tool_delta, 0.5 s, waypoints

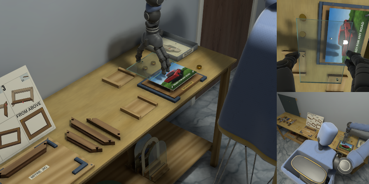R 71 1153 1944, 1 100 -1, 78 -2 -63, 145, tips 0 -85 177, 15 82 178, -15 82 179. Base. Camera 1253, 0 56 83, 100 0 0

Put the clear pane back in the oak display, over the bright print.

R553584514499499501485t500516504i500487503m500488503 B500500500
